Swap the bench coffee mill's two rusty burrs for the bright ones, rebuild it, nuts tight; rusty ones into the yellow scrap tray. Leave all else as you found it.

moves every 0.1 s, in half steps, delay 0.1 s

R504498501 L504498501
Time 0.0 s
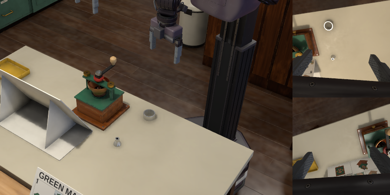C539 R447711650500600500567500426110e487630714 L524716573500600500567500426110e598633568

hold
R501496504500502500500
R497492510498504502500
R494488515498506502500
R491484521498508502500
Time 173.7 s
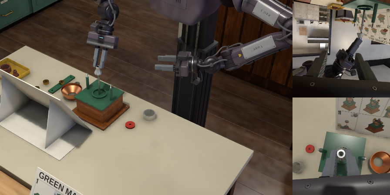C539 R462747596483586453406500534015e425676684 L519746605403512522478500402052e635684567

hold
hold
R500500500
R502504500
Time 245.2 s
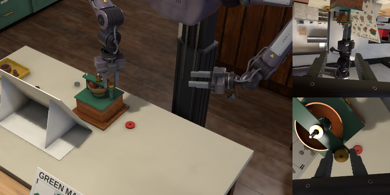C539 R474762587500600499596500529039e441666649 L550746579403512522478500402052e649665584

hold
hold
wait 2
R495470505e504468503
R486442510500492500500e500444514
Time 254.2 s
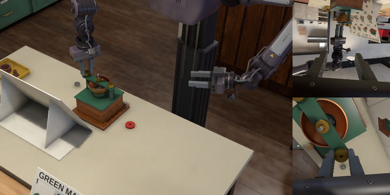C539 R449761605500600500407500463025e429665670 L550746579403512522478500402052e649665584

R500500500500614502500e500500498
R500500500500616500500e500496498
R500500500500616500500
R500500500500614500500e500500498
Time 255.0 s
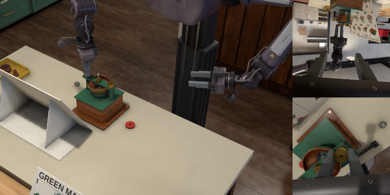C539 R449761605500600500477500597025e429665670 L550746579403512522478500402052e649665584

R500500500500616500500e503496494
R500500502500616500500
R500500502500614500500e503496494
R500500502500614500500
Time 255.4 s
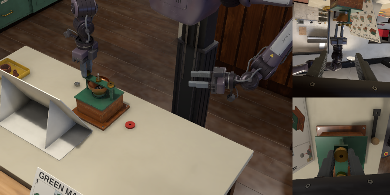C539 R449761605500600500560500580025e429666671 L550746579403512522478500402052e649665584

R500500500500614500500e503498492
R500500502500614500500e503500492
R500500502500614500500e500504498
R500500502500614500500e500502498
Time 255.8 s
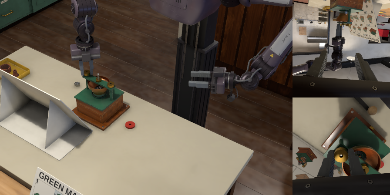C539 R449761605500600500600500507025e429665670 L550746579403512522478500402052e649665584

R500500502500612500500e500502498
R500500502500606500510
R500500502500566500500
R500500500500524500500
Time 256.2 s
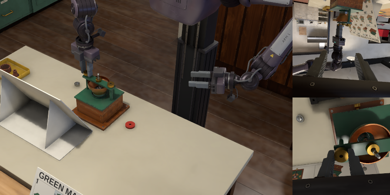C539 R449761605500600500572500430025e429666671 L550746579403512522478500402052e649665584

hold
hold
R501500504
hold
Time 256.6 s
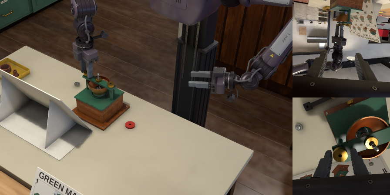C539 R449761604500600500564500423035e429667670 L550746579403512522478500402052e649665584

hold
hold
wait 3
R499498504
hold
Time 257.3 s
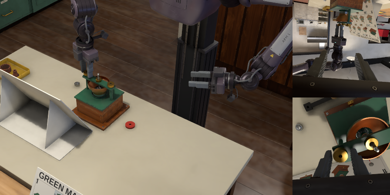C539 R449761605500600500564500423035e429667671 L550746579403512522478500402052e649665584

hold
R499500504
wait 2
R499498504498452500500
R500498502500406500500e503480496
R500498502500390500500
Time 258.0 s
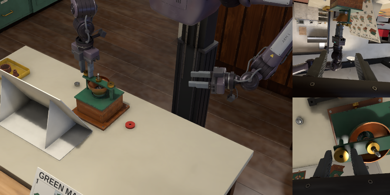C539 R449761605500600500581500441035e429667671 L550746579403512522478500402052e649665584

R500500502500390500500e508476489
R500500502500388500500
R500498502500388500500
R499498504500388500500e510474489
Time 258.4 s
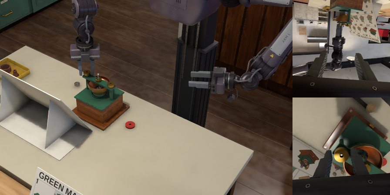C539 R449761604500600500598500521035e430661669 L550746579403512522478500402052e649665584

R499498504498390500500
R501498504498390500500
R501500504500390502500e512474488
R500498502500388502500e507484491
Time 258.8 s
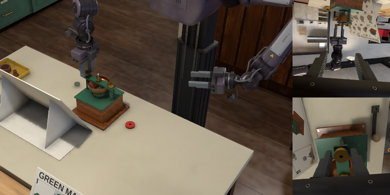C539 R449761605500600500549500587035e432656668 L550746579403512522478500402052e649665585

R500498502500388500500
R499500504500390500500e498506500
R500500502500388500500
R499500504500388500500e500504498
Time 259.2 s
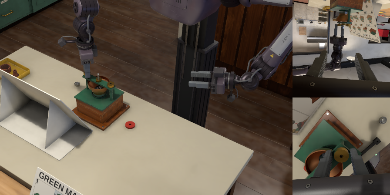C539 R449761605500600500468500595035e433654667 L550746579403512522478500402052e649665584

R500498502500388500500
R499498504500390500500e498506500
R500498502498390500500
R499500504500390500500e498504500
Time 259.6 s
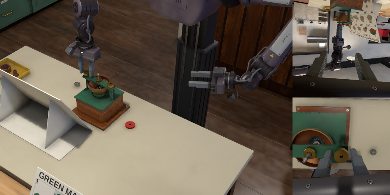C539 R449761605500600500408500538035e433654667 L550746579403512522478500402052e649665585

R500498502500388500500
R500500502500388500500e500502498
R500498502500388500500
R501498504500388500500e500502498
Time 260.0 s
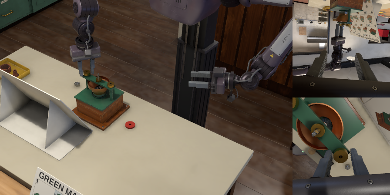C539 R449761605500600500410500456035e433654667 L550746579403512522478500402052e649665584

R501498504498388500500
R499500504500390500500e498504500
R500498502500398500481
R500500502500436500500
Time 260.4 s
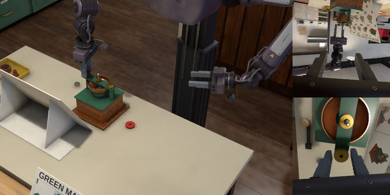C539 R449761605500600500472500404035e433654667 L550746579403512522478500402052e649665584

R500500502500476500500
hold
hold
hold
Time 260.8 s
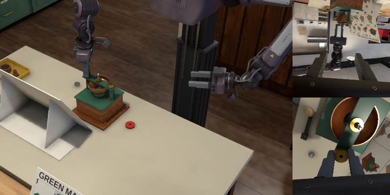C539 R449761605500600500492500400025e433653667 L550746579403512522478500402052e649665584

R500498502500510500500
R500498502500548500500
R500498502498590500500
R500498502498610500500
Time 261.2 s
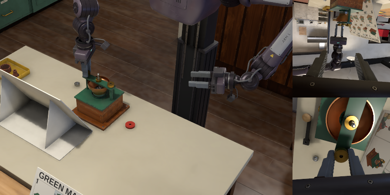C539 R449761605500600500467500406025e433654667 L550746579403512522478500402052e649665584

R500498502500612500500
R500498502500612500500
R500498502498612500500
R500498502500612500500
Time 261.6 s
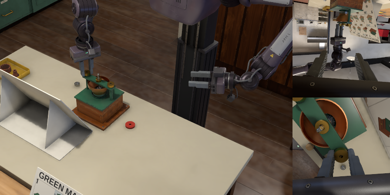C539 R449761605500600500407500463025e430660669 L550746579403512522478500402052e649665584

R500498502500612500500e498516500
R500498502498614500500
R500498502500614500500e498510502
R500498502500612500500e500500498
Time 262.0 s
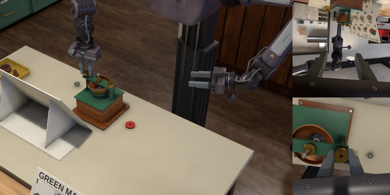C539 R449761605500600500411500546025e429665671 L550746579403512522478500402052e649665585

R500498502500612500500
R500498502500612500500e500500498
R500498502500612500500e500498498
R500498502500612500500e503494494
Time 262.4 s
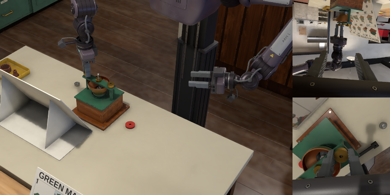C539 R449762605500600500476500597025e429665671 L550746579403512522478500402052e649665584

R500498502500612500500e500498500
R500498502500614500500e500502498
R500498502500614500500e500498498
R500498502500612500500
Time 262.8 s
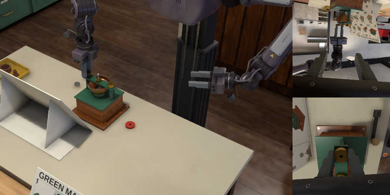C539 R449762605500600500558500581025e429665671 L550746579403512522478500402052e649665584

R500498502500612500500e503496494
R500498502500612500500
R500498502500612500500e500500498
R500498502500614500500e500498498
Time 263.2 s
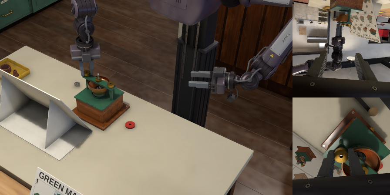C539 R449762605500600500599500510025e429666671 L550746579403512522478500402052e649665584

R500498502500614500500e500504498
R500498502500612500500
R500498502500604500510
R500498502500566500500
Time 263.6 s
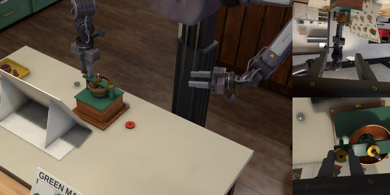C539 R449762605500600500573500432025e429667671 L550746579403512522478500402052e649665585

hold
hold
hold
hold
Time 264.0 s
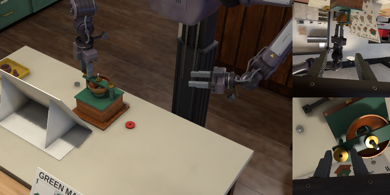C539 R449761604500600500559500419035e429669671 L550746579403512522478500402052e649665585

hold
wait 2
R499500504498454500500e503488496
R499500504498406500500
R502498502500390500500e505474493
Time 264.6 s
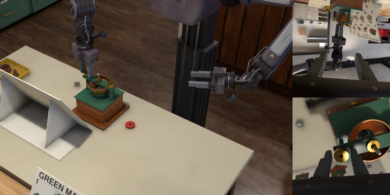C539 R449762605500600500577500436035e429668671 L550746579403512522478500402052e649665584

R501498504500390500500
R500498502500388500500
R500500502500390500500e508480487
R500498502500390502500
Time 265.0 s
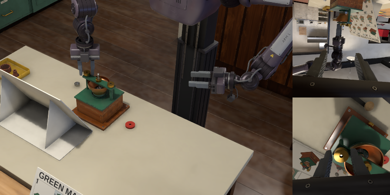C539 R449762605500600500599500515035e430663670 L550746579403512522478500402052e649665585

R500498502498388502500
R499500504500388500500e509472491
R499498504500390500500
R502496502500390500500
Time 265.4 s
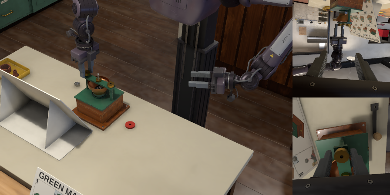C539 R449762605500600500555500584035e431658669 L550746579403512522478500402052e649665584

R501498504500388500500
R499500504500388500500e503494496
R498500502500390500500e498504500
R500500502500390500500
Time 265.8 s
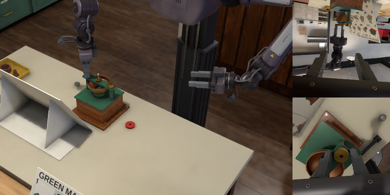C539 R449761605500600500474500596035e433654667 L550746579403512522478500402052e649665584

R499498504498388500500e500502500
R501498504498388500500
R501500504500390500500e501504496
R500498502500388502500
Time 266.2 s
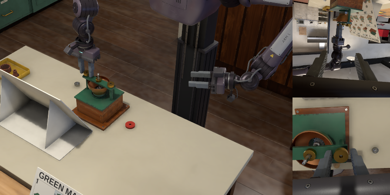C539 R449762605500600500410500544035e433654667 L550746579403512522478500402052e649665584

R500500502500388500500e501504496
R500498502500390500500
R499500504498390500500e498506502
R500498502498388500500
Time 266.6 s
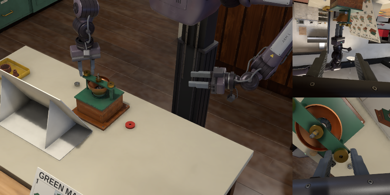C539 R449761605500600500407500462035e433654667 L550746579403512522478500402052e649665585

R499500504500388500500e498508498
R500498502500390500500
R500500502500398500481
R500498502500436500500
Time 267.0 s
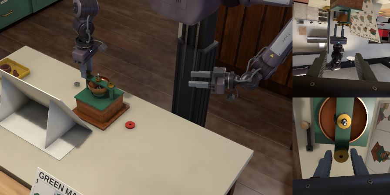C539 R449762605500600500466500406035e433654667 L550746579403512522478500402052e649665584

R501498504500478500500
hold
hold
R499498504500500500500
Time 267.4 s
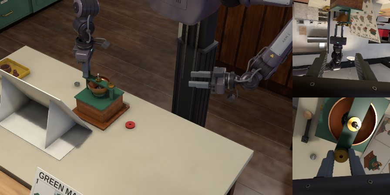C539 R449762605500600500484500401026e434652667 L550746579403512522478500402052e649665584

R500500502500508500500
R500500502500546500500
R500500502500588500500
R500500502500608500500
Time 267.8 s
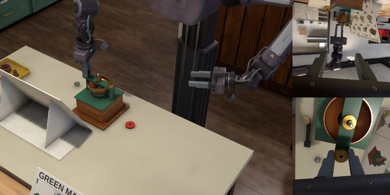C539 R449762605500600500461500408025e433653667 L550746579403512522478500402052e649665584

R500500502500612500500
R500500502500612500500
R500500502500612500500
R500500502500612500500e493524505
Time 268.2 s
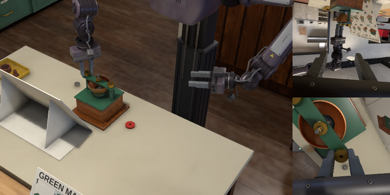C539 R449762605500600500405500468025e431659669 L550746579403512522478500402052e649665584

R500500502500612500500
R500500502500612500500
R500500502498612500500e498518502
R500500502498612500500e500500500
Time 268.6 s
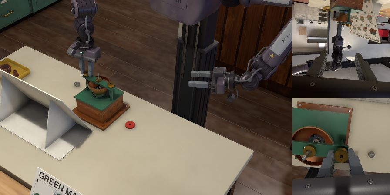C539 R449762605500600500413500550025e429665670 L550746579403512522478500402052e649665584

R500500502498610500500
R500500502498610500500e500502500
R500500502498612500500e503494496
R500500502498612500500
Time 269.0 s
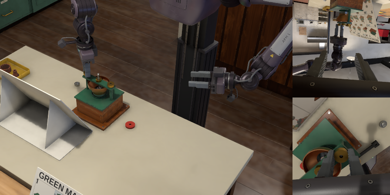C539 R449762605500600500480500598025e429665671 L550746579403512522478500402052e649665584

R500500502498612500500e500500500
R500500502498612500500
R500500502498610500500e500498500
R500500502498612500500e503496496
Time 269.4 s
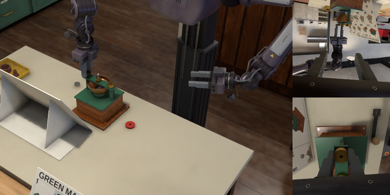C539 R449762605500600500560500580025e429666671 L550746579403512522478500402052e649665584

R500500502500612500500
R500500502500612500500e500500498
R500500502498612500500
R500500502500612500500e500498498
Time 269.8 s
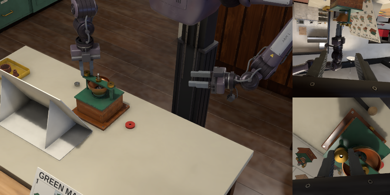C539 R449762605500600500600500507025e429665670 L550746579403512522478500402052e649665585

R500500502500612500500e503494494
R500500502500612500500
R500500502500604500510
R500500502500564500500
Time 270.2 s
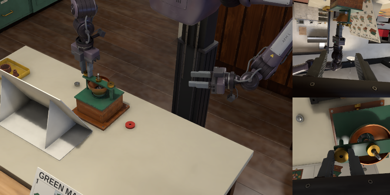C539 R449762605500600500572500431025e429666671 L550746579403512522478500402052e649665584

R500500502500522500500
hold
hold
hold
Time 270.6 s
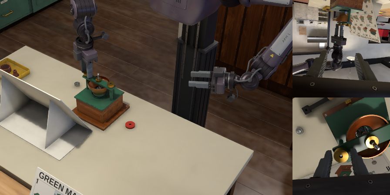C539 R449762605500600500558500418035e429668671 L550746579403512522478500402052e649665584

R499498504
hold
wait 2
R500498502498454500500e503488496
R500498502498406500500
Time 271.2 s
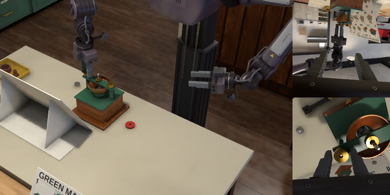C539 R449762605500600500561500421035e429668671 L550746579403512522478500402052e649665585

R499500504500390502500e505478493
R499500504500388502500
R502498502500388500500e508476489
R502498502500390500500
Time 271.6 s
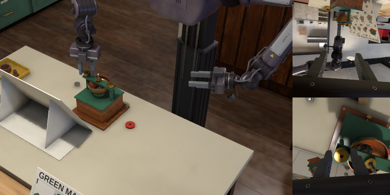C539 R449762605500600500600500492035e429664670 L550746579403512522478500402052e649665585

R500498502500390500500
R499500504500388500500e510476489
R499500504500388502500
R499498504500390502500
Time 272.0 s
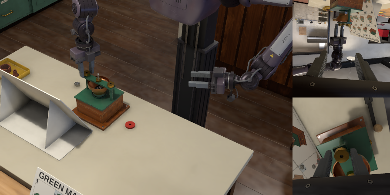C539 R449762605500600500572500570035e431658669 L550746579403512522478500402052e649665584

R500498502500390500500
R500498502500388500500e505490495
R500500502500388500500e500498498
R499500504500390500500e500502498
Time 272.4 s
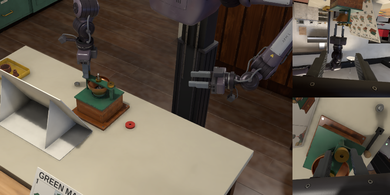C539 R449762605500600500496500600035e433655667 L550746579403512522478500402052e649665585

R499498504500390500500e500502498
R499498504500388500500e500500498
R500498502498388500500e500502498
R500500502498390500500e500500500
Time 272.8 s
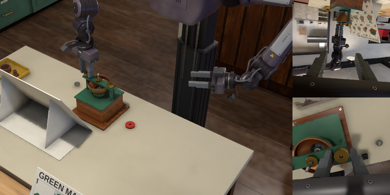C539 R449762605500600500422500563035e433654667 L550746579403512522478500402052e649665584

R499500504500390500500e503500494
R499498504500388502500e503500494
R502498502500388500500e498506500
R502498502500388500500
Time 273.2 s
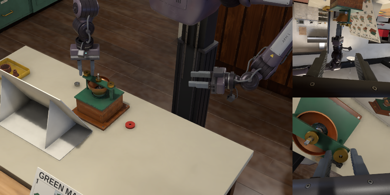C539 R449762605500600500401500484035e433654667 L550746579403512522478500402052e649665585

R499500504500388500500e500502498
R499500504500390500500
R499500504500390500500e500504498
R500498502500396500481
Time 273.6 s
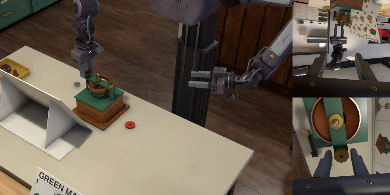C539 R449762605500600500446500416035e433654667 L550746579403512522478500402052e649665585

R500500502500436500500
R500498502500478500500
hold
hold
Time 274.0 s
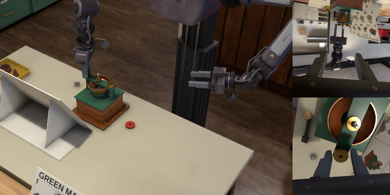C539 R449762605500600500483500401035e433653667 L550746579403512522478500402052e649665585

hold
hold
hold
R500498502498508500500
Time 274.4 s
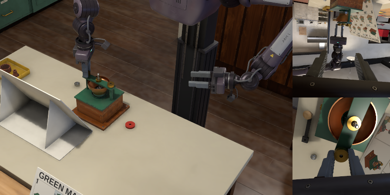C539 R449762605500600500483500401025e433653667 L550746579403512522478500402052e649665585

R500498502498546500500
R502498502498588500500
R500498502498608500500
R500498502498610500500
